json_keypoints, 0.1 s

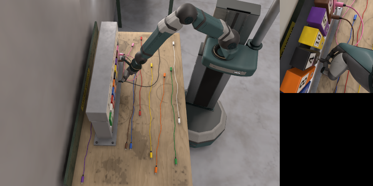R 352 -552 108, 74 -35 -58, -66 -19 -73, 1, tips 17 36 106, 18 59 107, 6 45 63. Base. Camera 1139 -164 1340, -51 -17 -84, -32 95 0
{"arm": {"points": [263.6, -509.8, 177.1, 359.2, -549.7, 115.6, 345.2, -553.8, 100.2], "thumb": [17.5, 35.7, 105.5], "index": [18.4, 58.9, 107.4], "middle": [6.2, 44.8, 63.1]}, "base": [0.0, 0.0, 0.000]}

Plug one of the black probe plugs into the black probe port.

{"arm": {"points": [264.0, -514.5, 176.9, 359.2, -554.5, 115.0, 346.0, -558.4, 100.4], "thumb": [18.7, 45.8, 100.3], "index": [20.1, 49.0, 102.2], "middle": [6.2, 44.6, 63.4]}}
